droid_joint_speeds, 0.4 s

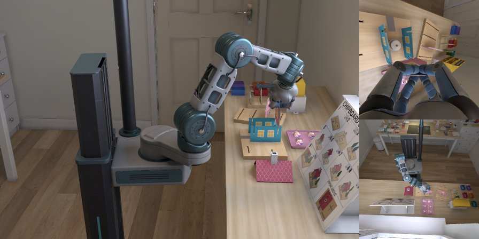R joints 44 -61 22 99 -45 32 11, 540 214 179, 6 65 -76, 76 47 45, 3, tips 0 -11 156, 11 0 156, 0 11 156, -11 0 156. Torso joints 543. Base. Camera 109 -1387 856, 2 91 -42, 100 -3 -2

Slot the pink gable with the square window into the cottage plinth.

[0.01, -0.01, 0.04, 0.03, 0.03, -0.05, -0.05, 1.00, 0.000, 0.000, 0.000, 0.000, 0.000, 0.000, 0.000, 0.000, 0.000, 0.000, 0.000, 0.000, 0.000, 0.000, 0.000, 0.000]
